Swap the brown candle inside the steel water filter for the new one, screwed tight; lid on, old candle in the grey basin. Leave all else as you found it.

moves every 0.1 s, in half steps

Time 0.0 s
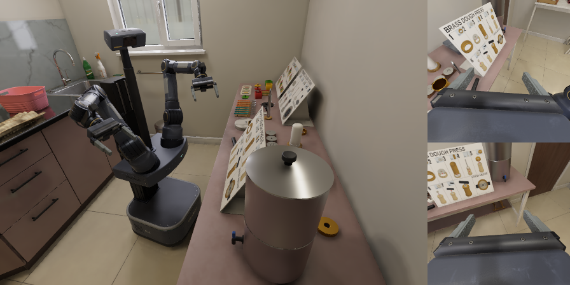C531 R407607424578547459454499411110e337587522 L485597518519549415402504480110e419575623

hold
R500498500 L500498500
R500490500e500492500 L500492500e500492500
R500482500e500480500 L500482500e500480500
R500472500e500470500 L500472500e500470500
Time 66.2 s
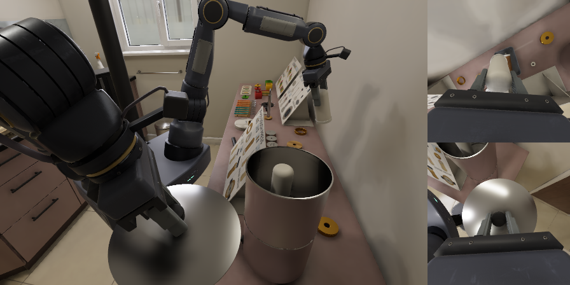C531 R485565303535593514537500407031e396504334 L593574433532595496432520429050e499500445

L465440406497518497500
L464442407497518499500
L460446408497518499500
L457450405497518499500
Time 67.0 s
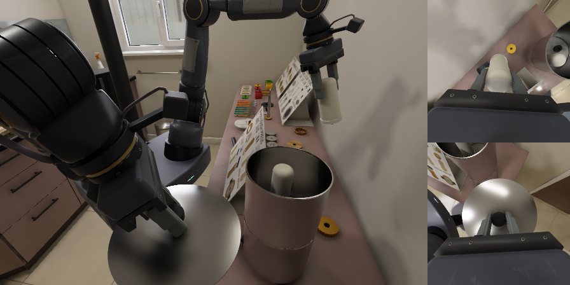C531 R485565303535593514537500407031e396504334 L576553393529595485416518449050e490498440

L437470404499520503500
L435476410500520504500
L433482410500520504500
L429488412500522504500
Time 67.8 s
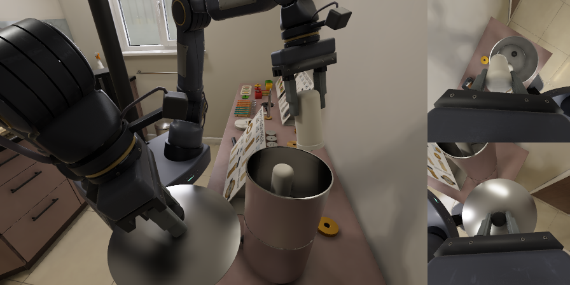C531 R485565303535593514537500407031e396505334 L546549354517596479403512477050e484500425

L435510439499516503500
L449508453499512503500
L468504472501508502500
L484500487
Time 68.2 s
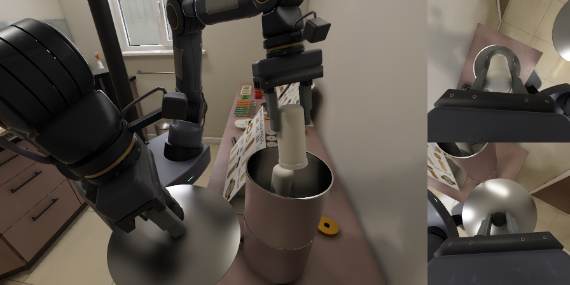C531 R484565303535593514537500407031e396505334 L535551343513597478402511486050e481501420

L495498498
hold
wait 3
L500498506
hold
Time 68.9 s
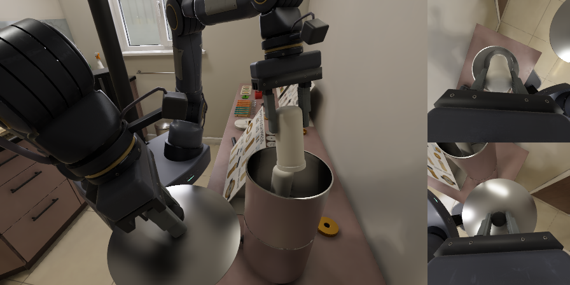C531 R484565303535593514537500407031e396505334 L534551343513597478401510486050e481501420

L500496506
hold
hold
L502518499505500502500
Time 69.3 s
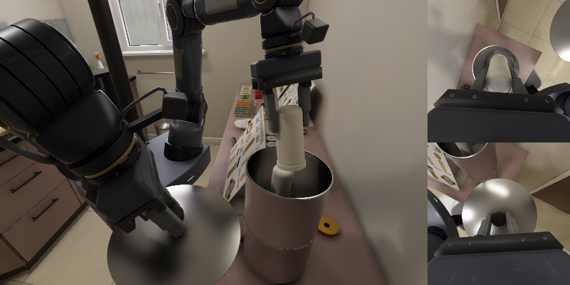C531 R484565303535593514537500407031e396505334 L535551343513597478401510486050e481501420

L504540494511500506500
L508566488518500512500
L509580486523500515500
L509590486523500515500
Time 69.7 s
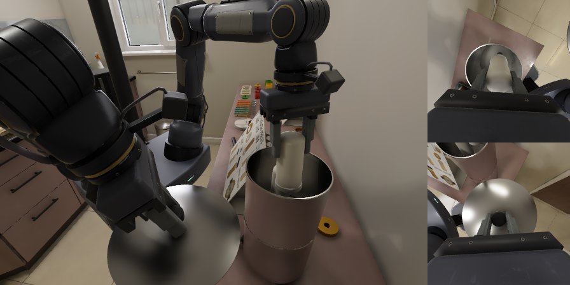C531 R485565302535593514537500407031e396505334 L536567340504600493401503487050e486506409

L508588488520502512500
L505582496511500506500
L501578502
L499566503
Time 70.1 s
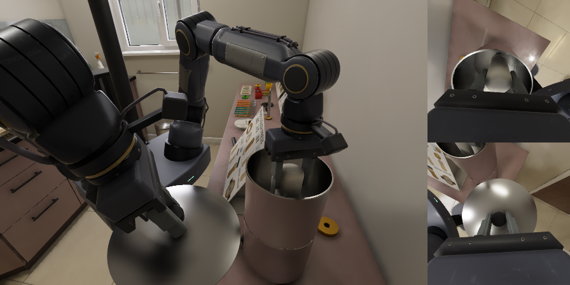C531 R484565302535593514537500407031e396504334 L537585338500600500401500488050e489513399

L499556503
L499542503
L500526504
L500520504
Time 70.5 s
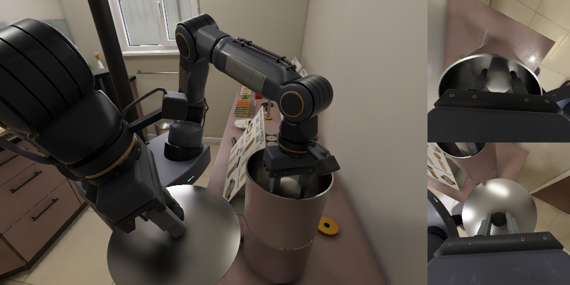C531 R484565302535593514537500407031e396505334 L537594338500600500401500488050e489515398

L500518504
L499516503
L499514503
L499508503
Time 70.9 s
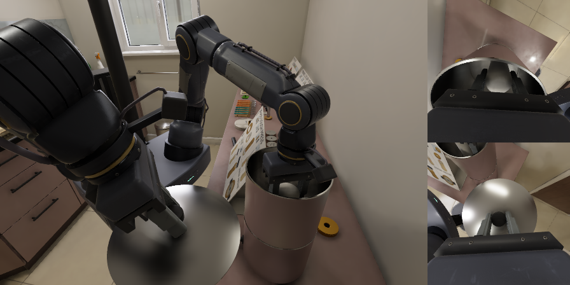C531 R484565302535593514537500407031e396504334 L537597338500600500401500488050e490515397

L500504504
hold
hold
L500504504500524500500
L500504504500550500500
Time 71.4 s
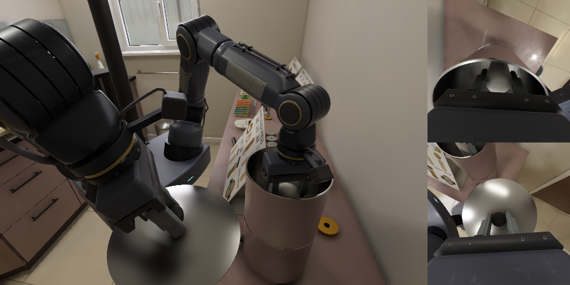C531 R484565303535593514537500407031e396505334 L537597338500600500400500499050e490515397

L500504504500580500500
L500504504500602500500
L500504504500610500500
L500504504500616500500
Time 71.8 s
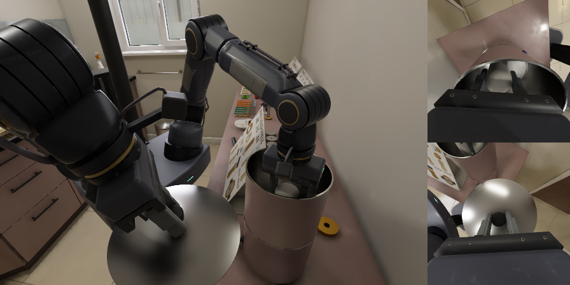C531 R484565303535593514537500407031e396505334 L537597338500600500425500566050e495514400

L501502504500618500500
L501502504500614500500
L501502504500614500500
L501502504500616500500
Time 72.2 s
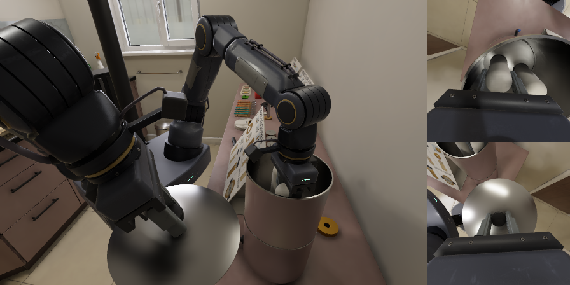C531 R484565303535593514537500407031e396505334 L537597338500600500498500600050e501514404

L501502504500618500500
L501502502500616500500
L501500502500614500500
L501500502500614500500
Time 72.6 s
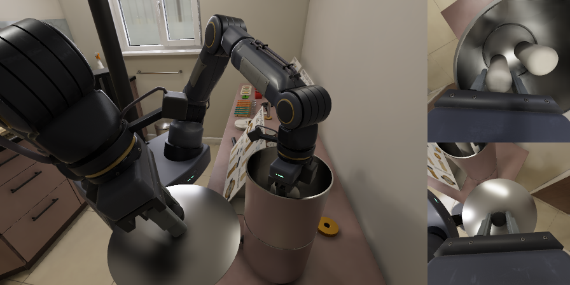C531 R485565303535593514537500407031e396505334 L537597338500600500574500568050e507515407

L501500502500616500500
L500500500500614500500
L500500500500616500500
L500500500500616500500
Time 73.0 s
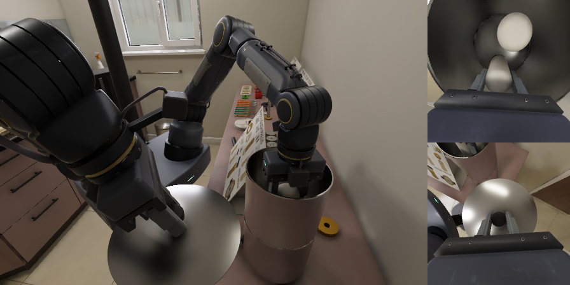C531 R485565303535593514537500407031e396505334 L537597338500600500600500491050e512517409

L500498500500616500500
L498498501500614500500
L499498503500616500500
L499498503500616500500
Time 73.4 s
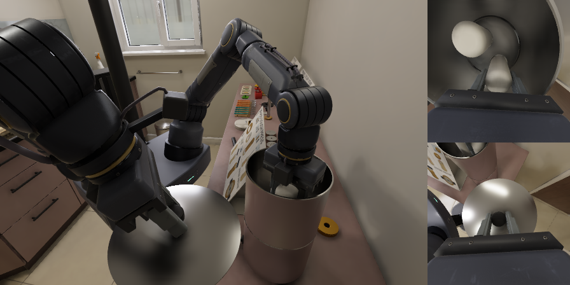C531 R485565303535593514537500407031e396505334 L537597338500600500561500420050e517519412

L499498503500616500500
L499498503500616500500
L497498503500614500500
L497498503500614500500
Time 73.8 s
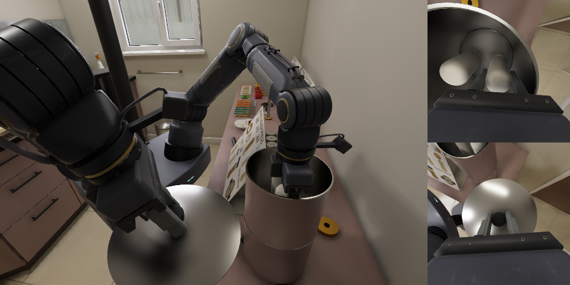C531 R485565302535593514537500407031e396504334 L537597338500600500481500402050e522522413

L497498503500614500500
L499498503500606500500
L500498504500566500500
L500496504500524500500
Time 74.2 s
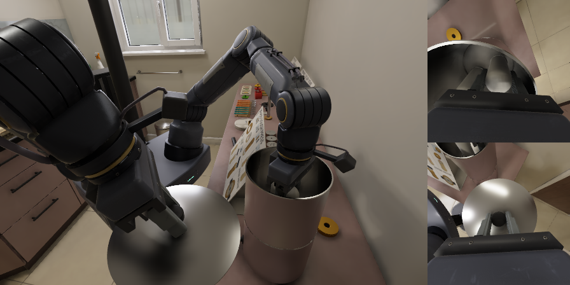C531 R484565303535593514537500407031e396504334 L537597338500600500428500431050e526524415

L500496504500504500500
hold
L500498504500500500510
L500498504500500500508
hold
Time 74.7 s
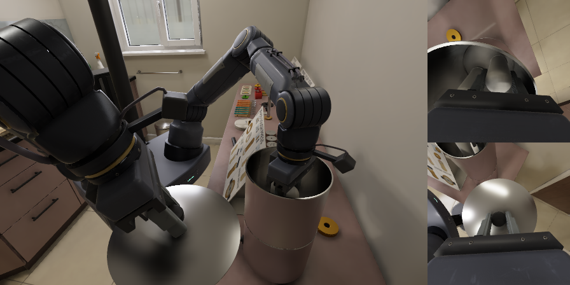C531 R484565303535593514537500407031e396504334 L537597338500600500427500431055e526524415

hold
L499500503500492500500
L501500502500452500500
L499498503500412500500
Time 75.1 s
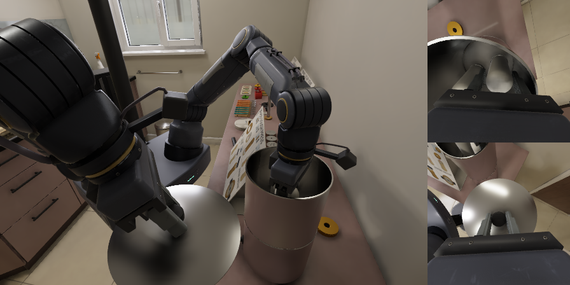C531 R485565303535593514537500407031e396504334 L538597338500600500445500416058e525524414

L498498501498390501500
L499498503498388501500
L499498503500384500500
L499498503500388500500
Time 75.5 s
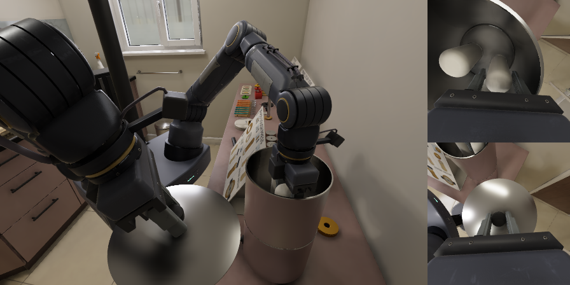C531 R485565303535593514537500407031e396505334 L537597338500600500525500403058e521521413

L498498501500388500500
L499500503500386500500
L499498503500386500500
L500498504500386500500
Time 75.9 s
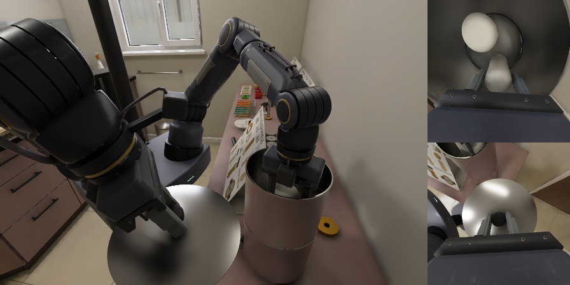C531 R485565303535593514537500407031e396505334 L537597338500600500588500453058e516518411

L499498503500386500500
L499500503500386500500
L499500503500386500500
L499498503500388500500
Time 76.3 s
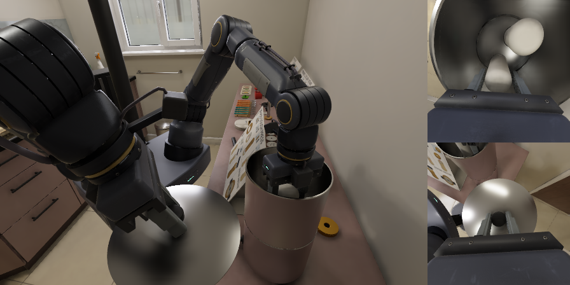C531 R484565303535593514537500407031e396505334 L537597338500600500594500534058e511516409

L499498503500386500500
L499498503500386500500
L501498502500388500500
L501498502500388500500
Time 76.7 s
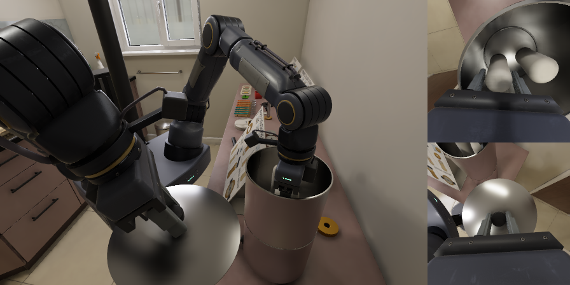C531 R484565303535593514537500407031e396505334 L537597338500600501537499593058e505515406

L500500504500388500500
L499500503500386500500
L499498503500388500500
L499498503499388498500
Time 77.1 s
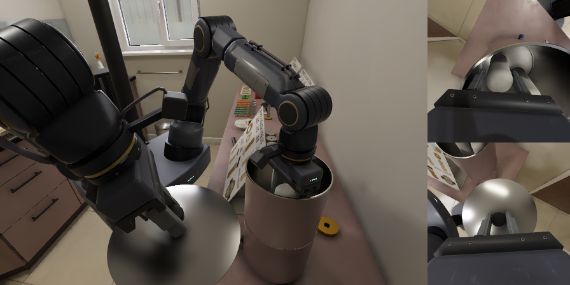C531 R484565303535593514537500407031e396505334 L537597338500600501456499590058e500515403

L499498503499388498500
L499498503498394501500e469504480
L500498504498434501500
L499500503500476500500
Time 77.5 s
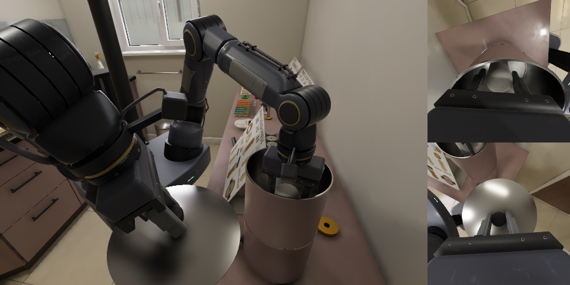C531 R484565302535593514537500407031e396505334 L537597338500600500413500549058e494515399

hold
L499498503500500500460
L500498504500502500460
L500498504500502500460
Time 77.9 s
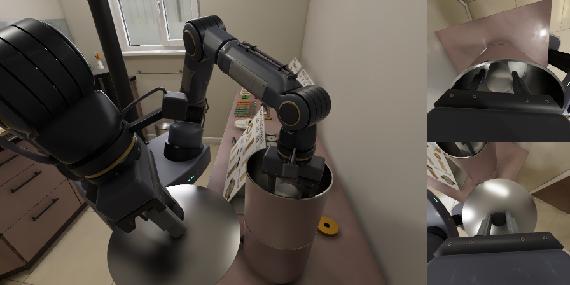C531 R484565303535593514537500407031e396505334 L537597338500600500413500549058e494515399

hold
hold
L501498502499500498460
L501498502499506498490
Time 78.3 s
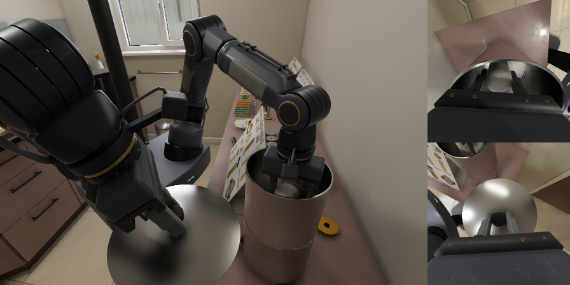C531 R484565303535593514537500407031e396505334 L537597338500600500413500549050e494515399

L501498502500546500490
L501498502500588500490
L501500502500610500500
L501500502498614501500
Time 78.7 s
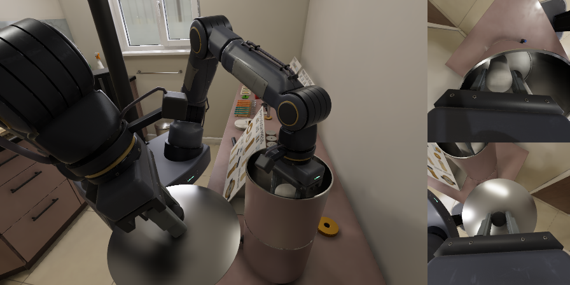C531 R484565303535593514537500407031e396505334 L537597338500600501459499591050e498515401

L501500502498616501500
L499500503498612501500
L499498503498614501500
L499498503500614500500
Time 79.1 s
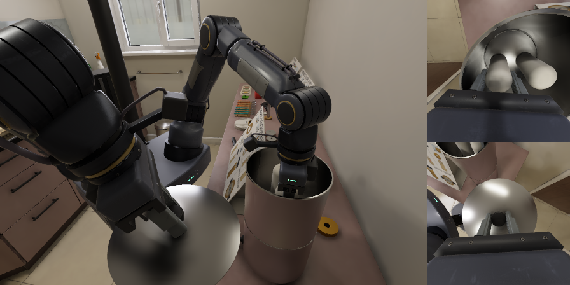C531 R485565302535593514537500407031e396505334 L537597338500600500540500592050e503515405

L500498504500612500500
L500500504500614500500
L500500504500616500500
L500498504500614500500
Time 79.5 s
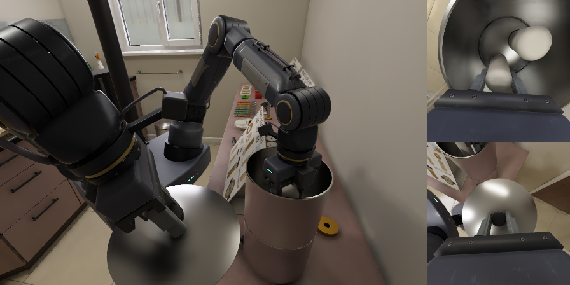C531 R484565302535593514537500407031e396505334 L537598338500600500595500531050e509516408

L500498504500614500500
L500498504500612500500
L501498504500614500500
L501498504500616500500
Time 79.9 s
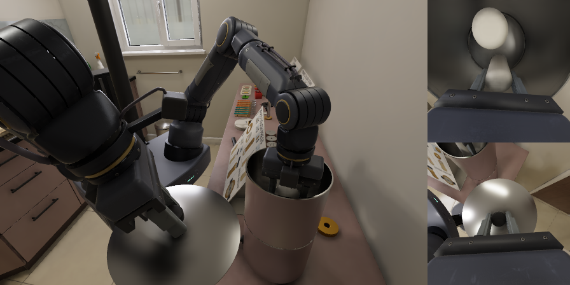C531 R484565302535593514537500407031e396505334 L537598338500600500587500451050e514518411

L501498504500612500500
L501498504500612500500
L501498504500612500500
L501498504500614500500
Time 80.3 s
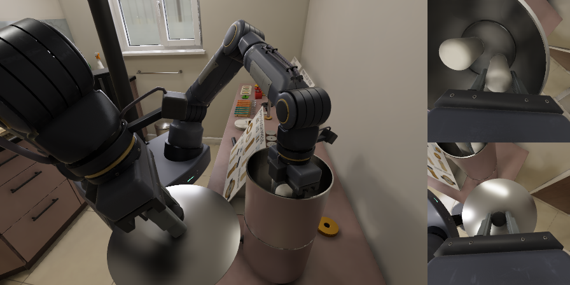C531 R484565303535593514537500407031e396505334 L537598338500600500522500403050e519520413

L501498502500614500500
L499498503500614500500
L499498503500614500500
L499498503500604500500
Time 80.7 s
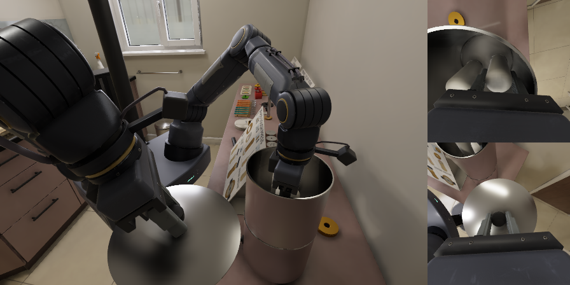C531 R485565303535593514537500407031e396505334 L537598338500600500451500413050e524523414

L499498503500566500500
L499498503500526500500
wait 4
L498498501
hold
hold
L498498501500500500510
L498498501500500500508
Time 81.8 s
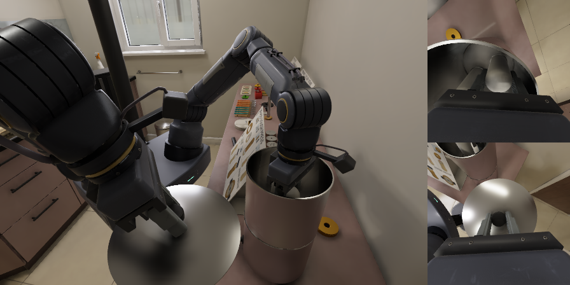C531 R485565303535593514537500407031e396505334 L537598338500600500428500431050e526524415

hold
hold
hold
hold
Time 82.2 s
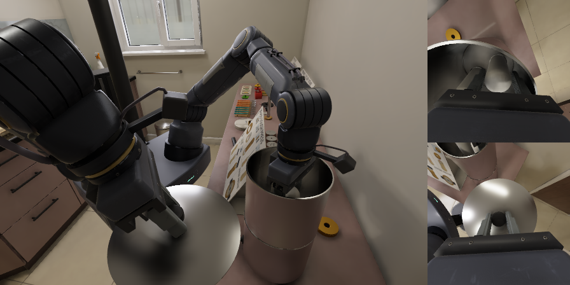C531 R485565303535593514537500407031e396505334 L537598338500600500428500431058e525524415

L499500503500476500500
L499500503500432500500
L499498503500398500500
L499498503500388500500
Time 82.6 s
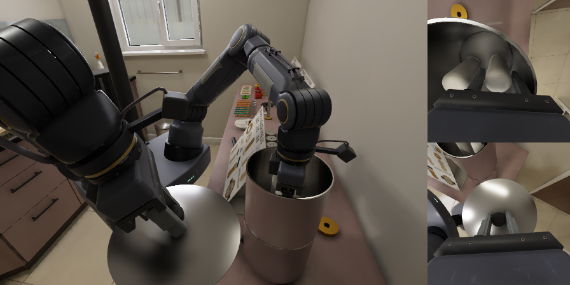C531 R484565303535593514537500407031e396505334 L537598338500600500473500404058e523523414

L499498503500386500500
L499498503500388500500
L499498503500388500500
L499498503500388500500
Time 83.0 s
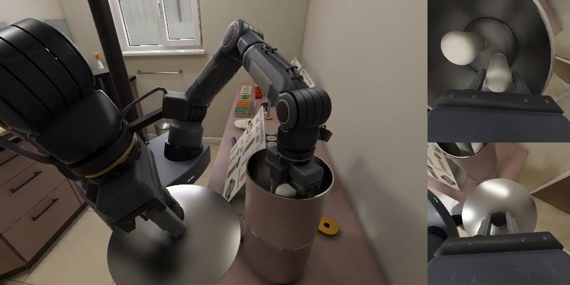C531 R484565303535593514537500407031e396505334 L537598338500600500553500415058e518520412

L499498503500388500500
L499498503500388500500
L499498503500386500500
L501498502500388500500
